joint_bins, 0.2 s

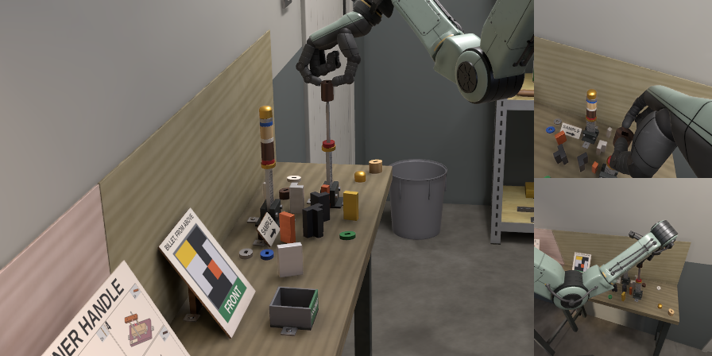R joints 73 26 93 41 -101 -25, 393 -465 262, 17 34 -92, 90 -43 0, 10, tips 23 35 129, 24 75 131, 8 54 76, -14 52 68. Torso joints 767. Camera 732 1297 748, -11 -93 -36, -99 13 -5

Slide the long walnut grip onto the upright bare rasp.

128 127 125 128 131 125 0 128 128 128 128 128 128 128 128 128 128 128 128 128
